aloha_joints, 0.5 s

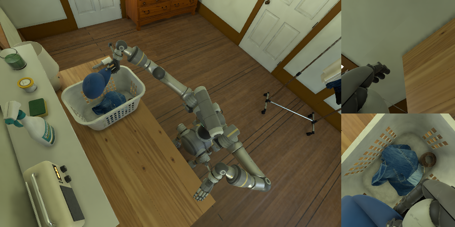R joints 158 60 -76 30 -101 102 -37, 674 -644 467, 92 12 -37, -36 -5 -93, 0, tips 14 31 104, 17 41 105, 4 38 103, -10 38 100, -23 44 91. L joints 146 89 -92 141 64 -85 66, 564 323 270, 16 5 -99, -95 -26 -17, 81, tips 13 31 89, 18 -110 89, 3 -111 90, -11 -111 87, -25 -104 72. Torso joints 125. Camera 896 205 1347, -39 -33 -86, -80 58 14
[2.555, 1.546, -1.609, 2.458, 1.121, -1.476, 1.157, 1.00, 0.013, 0.031, 0.089, 0.018, -0.110, 0.089, 0.003, -0.111, 0.090, -0.011, -0.111, 0.087, -0.025, -0.104, 0.072, 2.757, 1.040, -1.326, 0.521, -1.767, 1.789, -0.644, 0.00, 0.014, 0.031, 0.104, 0.017, 0.041, 0.105, 0.004, 0.038, 0.103, -0.010, 0.038, 0.100, -0.023, 0.044, 0.091, 0.125]

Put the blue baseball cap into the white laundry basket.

[2.555, 1.548, -1.609, 2.458, 1.122, -1.475, 1.156, 1.00, 0.013, 0.031, 0.089, 0.018, -0.110, 0.089, 0.003, -0.111, 0.091, -0.011, -0.111, 0.087, -0.026, -0.105, 0.070, 2.522, 1.156, -1.305, 0.744, -1.668, 1.672, -0.526, 0.00, 0.016, 0.072, 0.077, 0.016, 0.022, 0.094, 0.005, 0.031, 0.099, -0.009, 0.036, 0.098, -0.023, 0.044, 0.091, 0.125]
